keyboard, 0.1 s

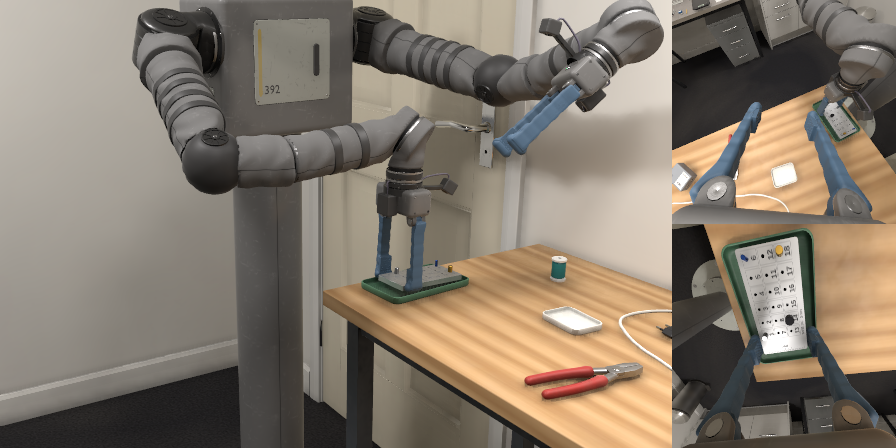R 112 491 1352, -3 100 -3, 57 0 -82, 69. L 271 229 1226, -72 66 -20, -5 24 97, 70. Camera 522, 0 28 96, 100 0 0

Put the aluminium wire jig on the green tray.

R> x10
